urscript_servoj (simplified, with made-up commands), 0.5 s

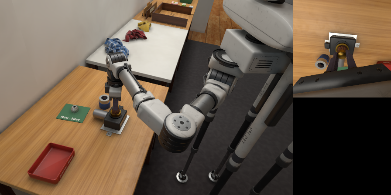R joints -52 89 83 120 -93 -96 116, 657 -56 116, 0 -1 -100, 7 100 -1, 24. Torso joints 618. Base. Camera 661 617 718, -16 -76 -63, -99 12 10
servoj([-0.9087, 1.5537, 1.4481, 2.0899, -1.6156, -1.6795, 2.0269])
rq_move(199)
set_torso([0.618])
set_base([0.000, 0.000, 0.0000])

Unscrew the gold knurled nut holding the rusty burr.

servoj([-0.9130, 1.5591, 1.4627, 2.0924, -1.6100, -1.6587, 0.9190])
rq_move(254)
set_torso([0.622])
